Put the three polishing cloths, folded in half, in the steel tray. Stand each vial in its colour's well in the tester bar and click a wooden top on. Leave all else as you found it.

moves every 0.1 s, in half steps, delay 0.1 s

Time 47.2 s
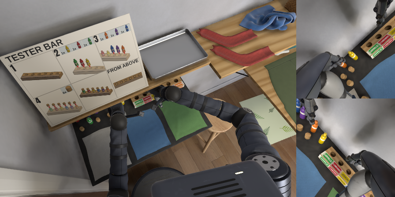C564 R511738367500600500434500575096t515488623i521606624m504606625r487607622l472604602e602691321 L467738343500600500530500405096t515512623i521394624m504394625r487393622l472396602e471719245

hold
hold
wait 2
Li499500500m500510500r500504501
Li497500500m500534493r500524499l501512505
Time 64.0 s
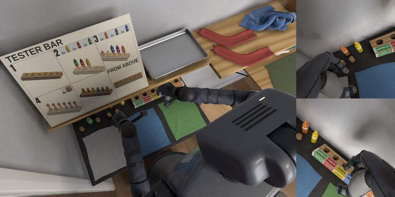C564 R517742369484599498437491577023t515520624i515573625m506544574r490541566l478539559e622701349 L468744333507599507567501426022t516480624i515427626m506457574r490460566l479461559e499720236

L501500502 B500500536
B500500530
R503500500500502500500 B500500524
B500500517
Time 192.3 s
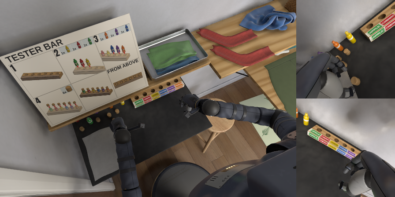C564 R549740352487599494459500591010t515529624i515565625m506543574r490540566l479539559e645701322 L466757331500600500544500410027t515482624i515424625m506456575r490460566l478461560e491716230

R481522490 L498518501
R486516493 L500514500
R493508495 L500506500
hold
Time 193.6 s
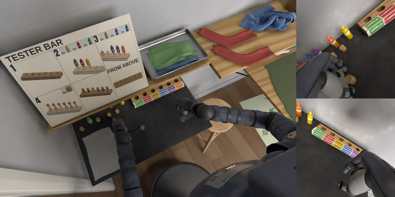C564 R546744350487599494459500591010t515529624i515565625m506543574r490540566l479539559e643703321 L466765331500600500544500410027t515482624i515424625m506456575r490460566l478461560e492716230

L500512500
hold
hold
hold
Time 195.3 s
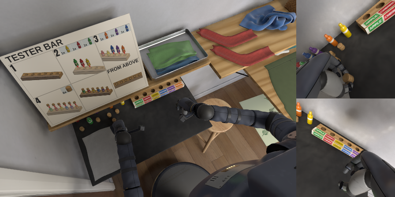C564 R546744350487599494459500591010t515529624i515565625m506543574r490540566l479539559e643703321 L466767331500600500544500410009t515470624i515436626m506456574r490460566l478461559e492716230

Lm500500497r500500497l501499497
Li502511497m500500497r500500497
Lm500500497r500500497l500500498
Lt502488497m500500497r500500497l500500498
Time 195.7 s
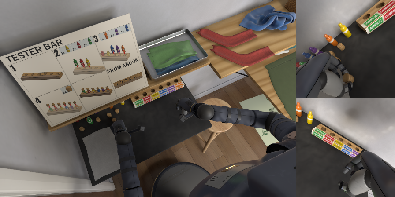C564 R546744350487599494459500591010t515529624i515565625m506543574r490540566l479539559e643703321 L466767331500600500544500410008t515470624i516437625m506456569r490460561l479460556e492716230

hold
Lm500500497r500499497l500499498
hold
Li501511497m500500497r500499498l500499498
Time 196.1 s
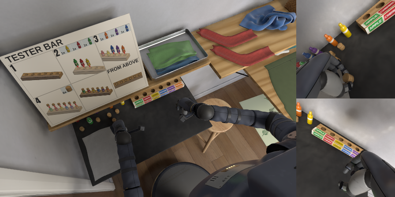C564 R546744350487599494459500591010t515529624i515565625m506543574r490540566l479539559e643703321 L466767331500600500544500410008t515469624i516437625m506456566r490459558l478459554e492716230

hold
Lm500499498r500499499l500499498
L501494504
L502482509
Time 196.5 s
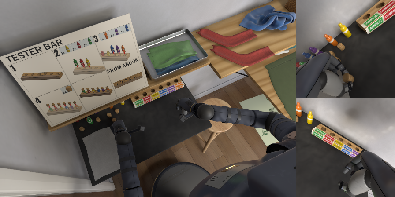C564 R546744350487599494459500591010t515529624i515565625m506543574r490540566l479539559e643703321 L466767331500600500544500410008t515469624i515437625m506455563r490458557l478458551e492716231

L506476523m500500499r499499499
L511480541
L515486552e494494549
L516490557e483488551
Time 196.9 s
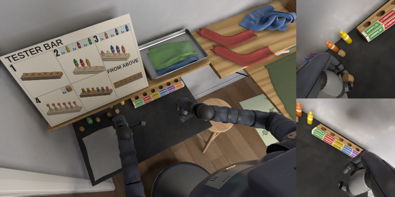C564 R546744350487599494459500591010t515529624i515565625m506543574r490540566l479539559e643703321 L468763339500600500544500410008t515469624i515437625m506455563r490458556l478458551e492715238

L516496560e480482554
L516502560e477478553
L514506554e477476551
L510510549e487480547
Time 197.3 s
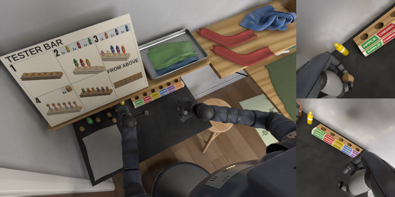C564 R546744350487599494459500591010t515529624i515565625m506543574r490540566l479539559e643703321 L472763352500600500544500410008t515469624i515437625m506455563r490458556l478458551e487710250

L508512538e501486538
L506514523
L505512512
hold
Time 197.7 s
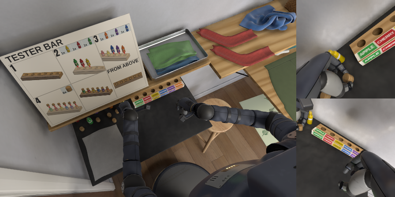C564 R546744350487599494459500591010t515529624i515565625m506543574r490540566l479539559e643703321 L473766358500600500544499410008t515469624i515437625m506455563r490458556l478458551e488708256

hold
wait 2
L500504500
L500506500
L500506500
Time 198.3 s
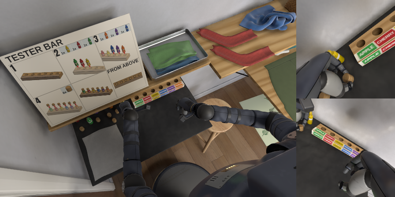C564 R546744350487599494459500591010t515529624i515565625m506543574r490540566l479539559e643703321 L473766358500600500544500410008t515469624i515437625m506455563r490458556l478458551e488708256

L500504500
L500502500
hold
hold
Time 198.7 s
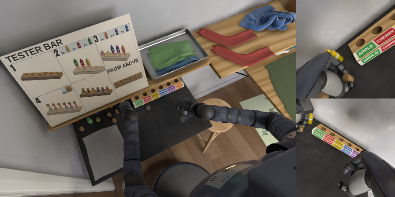C564 R546744350487599494459500591010t515529624i515565625m506543574r490540566l479539559e643703321 L473767358500600500544500410008t515469624i515437625m506455563r490458556l478458551e488708257

L500500500t501492498i501509498
Lt500497499i500503499
Lt500501500i500499500
Lt500502500i500498500
Lt500503500i500497500
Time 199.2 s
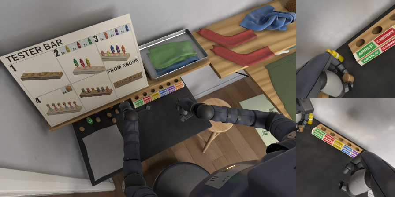C564 R546744350487599494459500591010t515529624i515565625m506543574r490540566l479539559e643703321 L473767358500600500544500410010t515471624i515435626m506455562r490458556l478458551e488708257

Lt500504500i500496500
Lt500506500i500494500m500501505r500500503l501502503
Li500496500m500501506r500501504l501503504
L500500500m500500507r500502507l500501503
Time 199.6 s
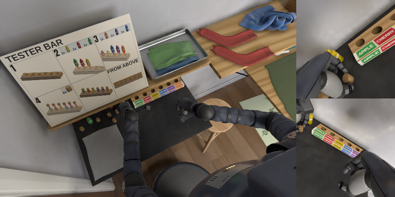C564 R546744350487599494459500591010t515529624i515565625m506543574r490540566l479539559e643703321 L473767358500600500544500410019t515477624i515429626m506456567r490458559l479460553e488708257

Lm500500506r500500504l500501502
Lm500500505r500500503l500500502
Lr500500502
Lm500500502r500500502l501500502
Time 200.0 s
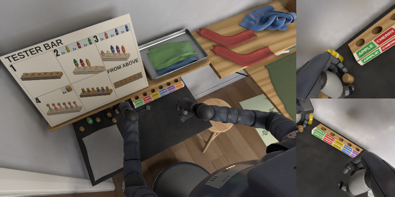C564 R546744350487599494459500591010t515529624i515565625m506543574r490540566l479539559e643703321 L473767358500600500544500410020t515478624i515428626m506457574r490459564l479460557e488708257

Lr500500502
Ll500500502
Lr500501501l500500502
hold
L500498500
L500486500
L500474500
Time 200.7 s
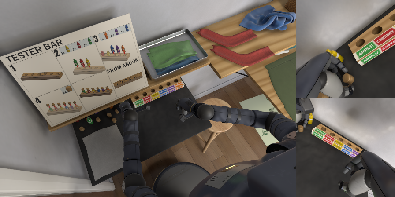C564 R546744350487599494459500591010t515529624i515565625m506543574r490540566l479539559e643703321 L473766359500600500544500410020t515478624i515428626m506457574r490460566l478461559e488708257

L499470498
L499472498e485494497
L500482500e483494499
hold
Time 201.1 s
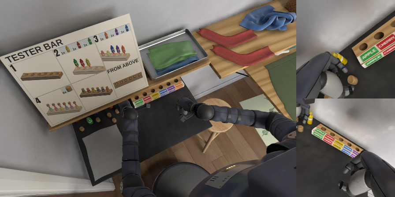C564 R546744350487599494459500591010t515529624i515565625m506543574r490540566l479539559e643703321 L473761358500600500544500410020t515478624i515428626m506457574r490460566l478461559e486708256

hold
hold
hold
L503500495
L507502484500502497500e510510484
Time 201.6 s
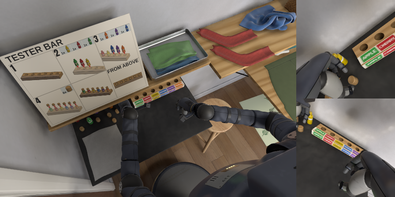C564 R546744350487599494459500591010t515529624i515565625m506543574r490540566l479539559e643703321 L473760358500600500544500410020t515478624i515428626m506457574r490460566l478461559e485708256

L509502467502504493500e519522466
L507500450502504490500e527530448
L500498432502504493500e535532436
L491496414502504496500e541530424
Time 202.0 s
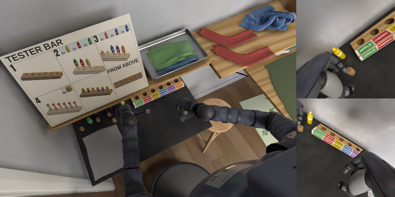C564 R546744350487599494459500591010t515529624i515565625m506543574r490540566l479539559e643703321 L474760347506600501541499409020t515478624i515428626m506457574r490460566l478461559e491714245

L477496401e544528416
L467494392500500503500e544522416
L463490390500500506500e543514420
L463488400498500507500e537508429
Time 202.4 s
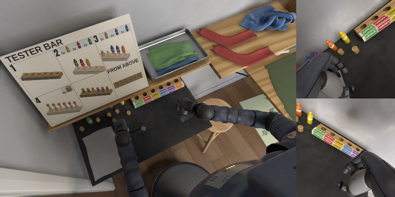C564 R546744350487599494459500591010t515529624i515565625m506543574r490540566l479539559e643703321 L468759324504600502541500409020t515478624i515428626m506457574r490460566l478461559e501718226

L470490418495500507500e529502447
L479494444497500505500e519500466
L491498474
L498500494498498501500
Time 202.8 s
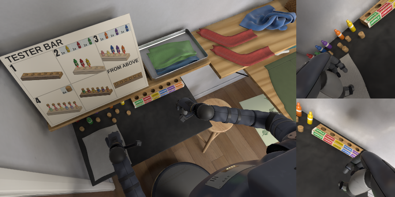C564 R546744350487599494459500591010t515529624i515565625m506543574r490540566l479539559e643703321 L463757311500600501541501409020t515478624i515428626m506457574r490460566l478461559e505719217

hold
L500500500
hold
L500502500t500508500i500492500
L500506500t500517500i500484500e488498495
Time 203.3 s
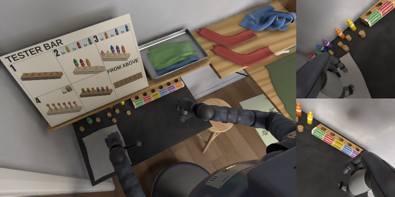C564 R546744350487599494459500591010t515529624i515565625m506543574r490540566l479539559e643703321 L463757311500600500541500409020t515478624i515428626m506457574r490460566l478461559e505719217

L500512500t500519500i500482500e481496490
L500518500e484496490
L500520500500502500500e489498493
L500520500e496498495
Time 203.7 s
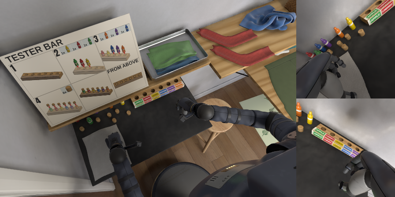C564 R546744350487599494459500591010t515529624i515565625m506543574r490540566l479539559e643703321 L463760311500600500541500409049t515497624i515409626m506457574r490460566l478461559e502718215

L502520499
L502520499
L500516500
L500510500
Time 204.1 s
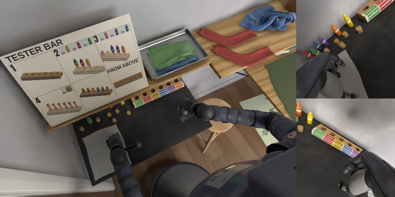C564 R546744350487599494459500591010t515529624i515565625m506543574r490540566l479539559e643703321 L463764311500600500541500409051t515499624i515409626m506457574r490460566l478461559e502718215

L501506502
hold
L500500500
hold
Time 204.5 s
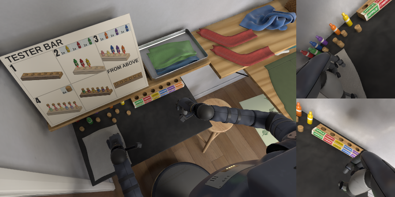C564 R546744350487599494459500591010t515529624i515565625m506543574r490540566l479539559e643703321 L463766311500600500540500409051t515499624i515409626m506457574r490460566l478461559e503718215

hold
L500506500
L500512500
L500512500
L500510500
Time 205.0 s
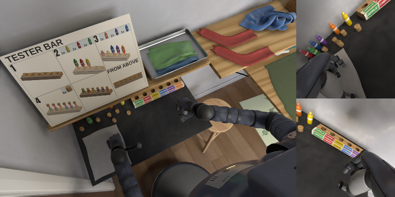C564 R546744350487599494459500591010t515529624i515565625m506543574r490540566l479539559e643703321 L463767311500600500541500409051t515499624i515409626m506457574r490460566l478461559e503718215

L500506500
hold
hold
L508502501
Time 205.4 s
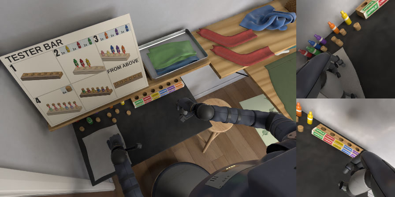C564 R546744350487599494459500591010t515529624i515565625m506543574r490540566l479539559e643703321 L463769311500600500540500409051t515499624i515409626m506457574r490460566l478461559e503718215

L515502503i500499499e496500495
L525502505e489498493
L529502507t501500500e500500497
L533500509e513502503
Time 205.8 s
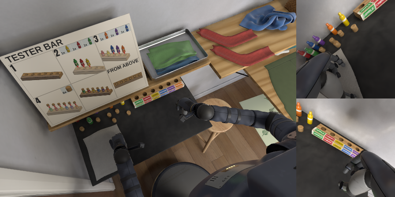C564 R546744350487599494459500591010t515529624i515565625m506543574r490540566l479539559e643703321 L467769312500600500541500409051t513498624i515408625m506457574r490460566l478461559e502718214

L535500510t503500500e506502500
L532500513i500501501e496500501
L527500511e500500503
L521500509t502500501
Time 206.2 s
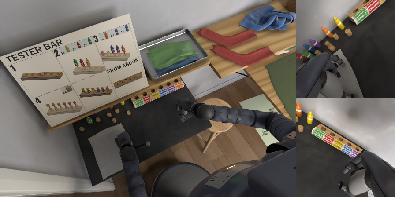C564 R546744350487599494459500591010t515529624i515565625m506543574r490540566l479539559e643703321 L474769314500600500541500409051t515498624i514408625m506457574r490460566l478461559e503718214

L516502507
Li501501500
hold
Lt501492500i501507500m500500499r500500499l501500499
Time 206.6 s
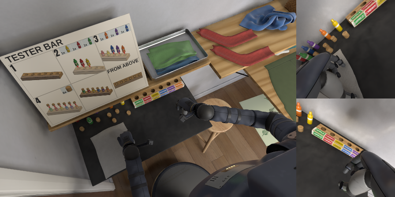C564 R546744350487599494459500591010t515529624i515565625m506543574r490540566l479539559e643703321 L476769315500600500541500409051t514498625i515409625m506457574r490460566l478461559e504718215

Lt501484500i501515501m500500497r500500497l501500497
Lt501480499i501519500
Lt501485499m500500497r500500497l501500497
L500504497t501489498i501513498m500500497r500500497
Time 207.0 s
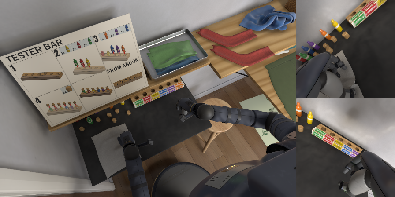C564 R546744350487599494459500591010t515529624i515565625m506543574r490540566l479539559e643703321 L476768316500600500540500409029t515483625i515421626m506456571r490460563l479460556e504718215

Lt501489498i501514497m500500497l500500498
Lt500494499i500509498m500500497r500500497l500500498
Lt500498500i500503500m500500497l500500498
Lm500500497r500499498l500499498
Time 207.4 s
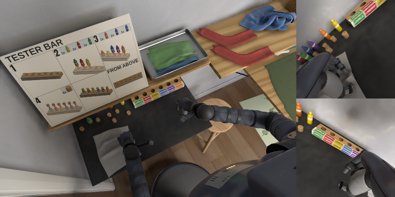C564 R546744350487599494459500591010t515529624i515565625m506543574r490540566l479539559e643703321 L477769315500600500540500409013t516473623i516433624m506456567r490460560l479460554e505718215

Lt500502501i500499501m500499499l500499500
L500500500m500500501r500498501l500500501
L507502505m500500503r500499502l500500503e495500504
L515502508m500500504r500500503e491498505
